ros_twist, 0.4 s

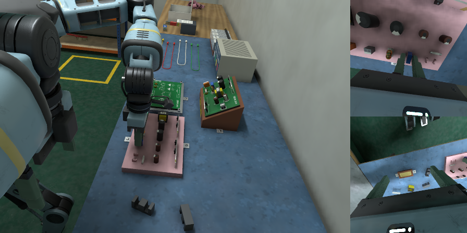R 317 -181 221, 0 0 -100, 0 100 0, 110. L 405 134 22, 0 0 -100, -1 -100 0, 19. Base. Camera 499 -446 545, 2 81 -59, 99 5 9

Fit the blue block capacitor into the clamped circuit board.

right_twist: {linear: {x: 0.000, y: 0.000, z: 0.000}, angular: {x: 0.00, y: 0.00, z: 0.00}}
right_gripper: {position: 0.110}
left_twist: {linear: {x: 0.001, y: 0.000, z: -0.011}, angular: {x: 0.00, y: 0.02, z: 0.00}}
left_gripper: {position: 0.008}
cmd_vel: {linear: {x: 0.000, y: 0.000}, angular: {z: 0.000}}
